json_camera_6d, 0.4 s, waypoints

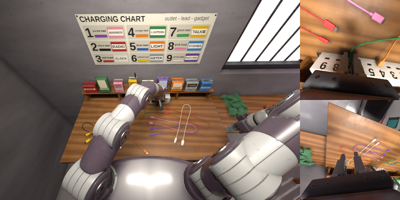R 417 144 642, -20 40 89, -87 34 -35, 26. L 57 25 948, 0 39 92, -100 0 0, 16. Base. Head 0 52. Camera 1623, 0 -62 -79
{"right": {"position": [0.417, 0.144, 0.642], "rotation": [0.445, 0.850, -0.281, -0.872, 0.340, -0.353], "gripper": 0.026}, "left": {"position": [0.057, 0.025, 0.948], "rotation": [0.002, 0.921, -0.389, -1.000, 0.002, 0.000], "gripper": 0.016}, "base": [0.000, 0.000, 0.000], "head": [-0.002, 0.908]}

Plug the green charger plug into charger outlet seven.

{"right": {"position": [0.417, 0.143, 0.643], "rotation": [0.445, 0.850, -0.282, -0.872, 0.340, -0.353], "gripper": 0.026}, "left": {"position": [0.057, 0.017, 0.953], "rotation": [0.013, 0.931, -0.365, -1.000, 0.014, 0.000], "gripper": 0.000}, "base": [0.000, 0.000, 0.000], "head": [-0.002, 0.907]}
